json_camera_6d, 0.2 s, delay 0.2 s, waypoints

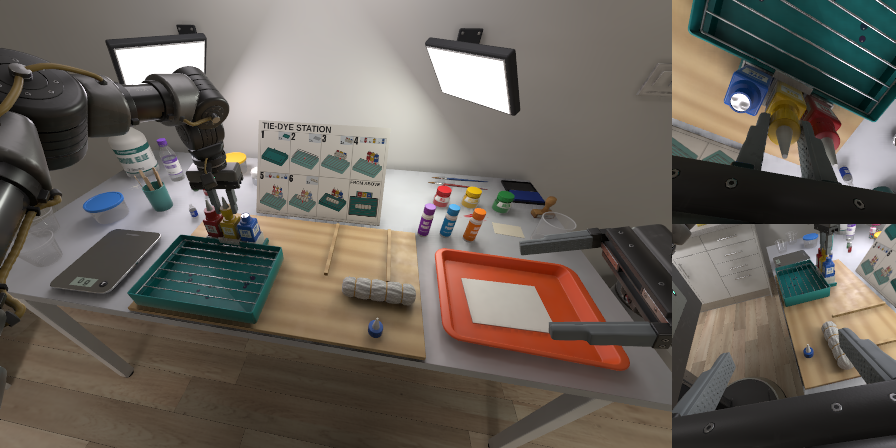R 251 71 316, -88 17 45, 24 -66 72, 110. L -285 -41 684, -1 76 65, -100 3 -5, 30. Camera 561, 0 -76 -65
{"right": {"position": [0.251, 0.071, 0.316], "rotation": [-0.417, -0.735, -0.535, 0.237, -0.656, 0.716], "gripper": 0.110}, "left": {"position": [-0.285, -0.041, 0.684], "rotation": [0.054, 0.652, -0.756, -0.998, 0.030, -0.046], "gripper": 0.030}}

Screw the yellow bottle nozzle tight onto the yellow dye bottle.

{"right": {"position": [0.251, 0.071, 0.316], "rotation": [-0.417, -0.734, -0.535, 0.237, -0.657, 0.716], "gripper": 0.110}, "left": {"position": [-0.285, -0.035, 0.689], "rotation": [0.045, 0.653, -0.756, -0.999, 0.024, -0.039], "gripper": 0.015}}
